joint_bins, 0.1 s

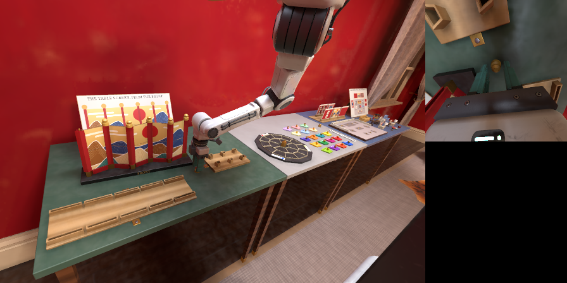R joints 56 56 -139 116 35 -71 0, 622 65 24, 0 0 -100, -100 7 0, 34. Torso joints 600. Base. Camera -22 456 570, 72 -51 -47, -52 -85 13

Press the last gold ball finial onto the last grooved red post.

128 128 128 128 128 128 128 92 128 128 128 128
